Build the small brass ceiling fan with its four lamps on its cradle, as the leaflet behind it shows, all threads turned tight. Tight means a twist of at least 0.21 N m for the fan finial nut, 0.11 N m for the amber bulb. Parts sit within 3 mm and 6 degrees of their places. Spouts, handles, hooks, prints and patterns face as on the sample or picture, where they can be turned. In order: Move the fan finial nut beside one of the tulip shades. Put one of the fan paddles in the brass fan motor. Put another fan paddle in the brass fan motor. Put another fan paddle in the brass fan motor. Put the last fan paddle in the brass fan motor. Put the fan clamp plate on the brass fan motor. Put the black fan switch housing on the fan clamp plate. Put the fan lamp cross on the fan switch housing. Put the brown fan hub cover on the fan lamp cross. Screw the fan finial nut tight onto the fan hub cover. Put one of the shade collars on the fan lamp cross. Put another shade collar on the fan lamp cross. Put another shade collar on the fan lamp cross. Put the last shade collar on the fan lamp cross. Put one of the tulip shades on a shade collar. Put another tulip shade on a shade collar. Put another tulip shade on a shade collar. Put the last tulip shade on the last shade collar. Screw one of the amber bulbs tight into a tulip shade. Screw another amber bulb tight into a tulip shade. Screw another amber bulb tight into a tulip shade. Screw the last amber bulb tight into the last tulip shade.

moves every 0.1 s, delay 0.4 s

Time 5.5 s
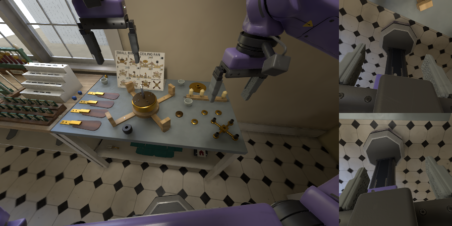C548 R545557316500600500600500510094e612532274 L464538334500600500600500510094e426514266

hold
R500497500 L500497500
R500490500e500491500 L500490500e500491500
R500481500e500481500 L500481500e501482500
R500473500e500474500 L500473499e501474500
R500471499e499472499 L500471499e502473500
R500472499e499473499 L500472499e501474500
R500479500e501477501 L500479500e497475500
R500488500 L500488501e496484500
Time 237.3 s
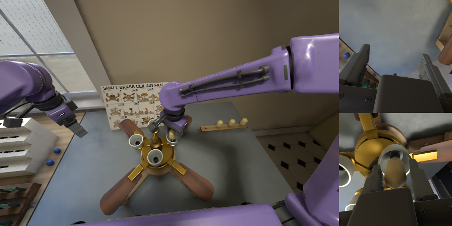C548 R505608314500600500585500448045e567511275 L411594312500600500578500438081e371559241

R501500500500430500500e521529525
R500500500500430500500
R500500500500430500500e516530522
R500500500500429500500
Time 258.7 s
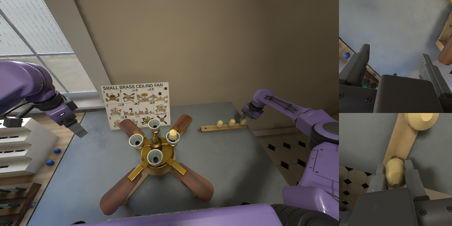C548 R626653369500600500440500580031e618572290 L411594312500600500578500438081e371559242

R448453487499468500500
R440461485499463500500e503489493
R434470484499459500500e501493496
R431475483499456501500
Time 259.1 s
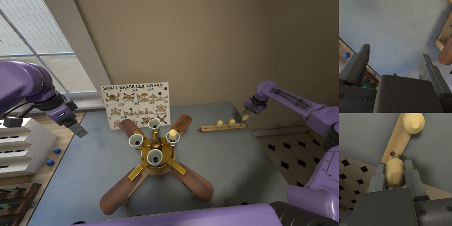C548 R621639368500600501432500573031e621566285 L411594312500600500578500438081e371559242

R429478483499455501500
R428479482499455501500
R427479482500455500500
R427479482500455500500e484490517
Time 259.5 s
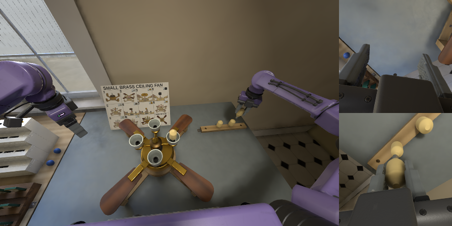C548 R602624363501600501408500539031e623562282 L411594312500600500578500438081e371559242

R428479482499455500500
R428479482499455501500
R429479483499455501500
R428479483500455501500
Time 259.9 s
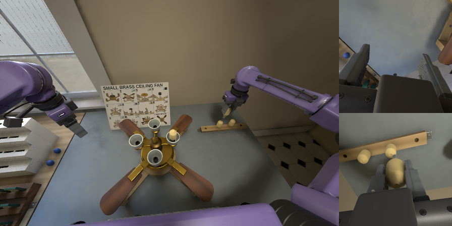C548 R577617356500600501401500485031e620558284 L411594312500600500578500438081e371559242

R428479482500455500500
R428479482500456500500e462491525
R429479482500456500500
R429480483499456501500
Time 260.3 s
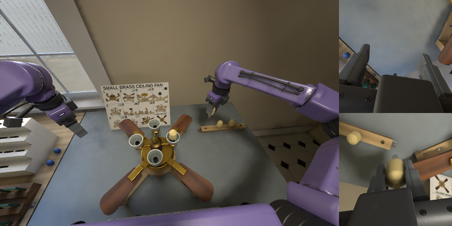C548 R555610351500600500419501441031e612553291 L411594312500600500578500438081e371559242

R429479483499456501500e451496523
R429480482500456501500e448509525
R430483482500456501500e445522526
R432489483500457501500e441534525
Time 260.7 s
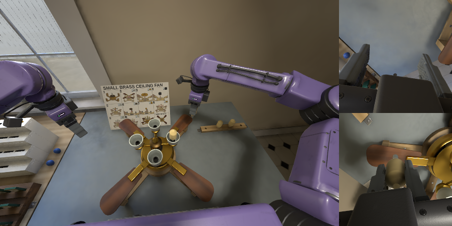C548 R527601344501600500468501405031e599549300 L412594312500600500578500438081e371559242

R443501487500464500500e445543521
R457515490500473500500e457548515
R475522494500484500500e474546509
R489522497e486535505
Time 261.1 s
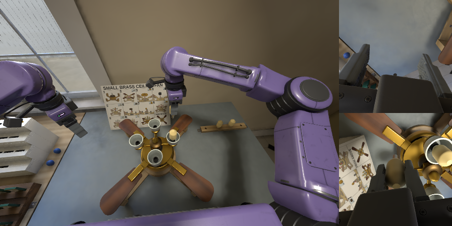C548 R502594337500600500522500402031e580551308 L412594312500600500578500438081e371559242

R498515500e496520502
hold
hold
hold
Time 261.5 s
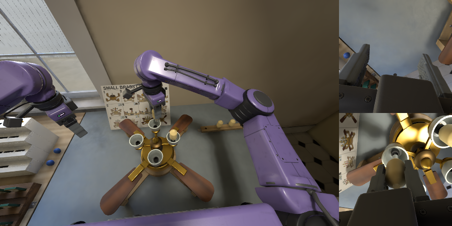C548 R485597333500600500556499417031e564566314 L412594312500600500578500438081e371559242

hold
R499501499
R499503499
R498505498
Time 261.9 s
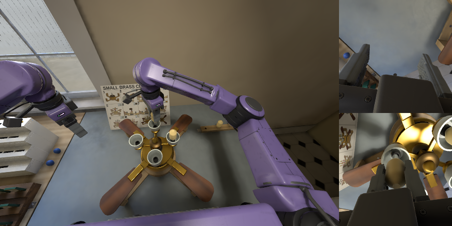C548 R484601333500600500558500418031e562571314 L411594312500600500578500438081e371559242

R497506498
R497506497
R498506498
R499506499501500501500
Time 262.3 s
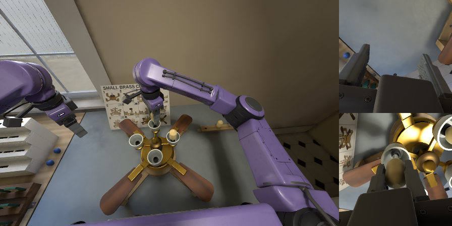C548 R484601332500600500558500418031e562571314 L411594312500600500578500438081e371559242

R500506500
R500505500
R500505500
R500505500
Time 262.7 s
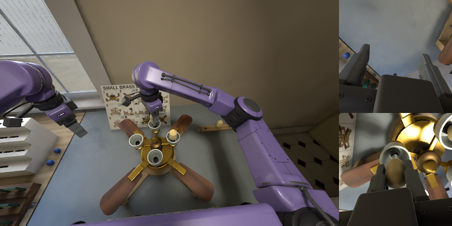C548 R483603332500600500558500418031e562572314 L412594312500600500578500438081e371559242

R500506499
R500507500
R500505500
hold
